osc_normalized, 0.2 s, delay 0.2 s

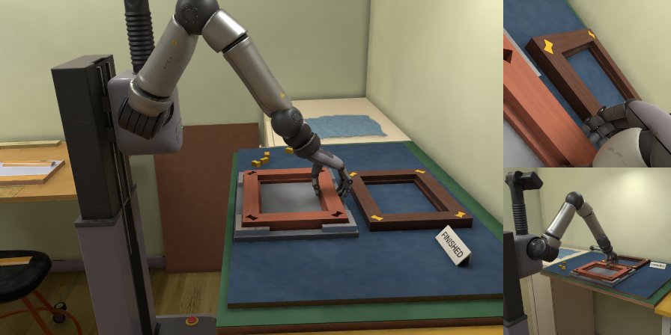R 502 -239 47, 0 -1 -100, 100 3 0, 36, tips 14 15 106, 18 64 105, 3 64 106, -10 73 103. Base. Camera 338 -1190 493, -1 93 -37, 100 0 -4

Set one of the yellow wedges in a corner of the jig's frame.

[0.000, 0.000, 0.000, 0.000, 0.000, 0.000, -0.14, -0.001, 0.006, -0.001, 0.000, 0.000, 0.000, 0.000, 0.000, 0.000, 0.000, -0.026, 0.000, 0.000, 0.000, 0.000]
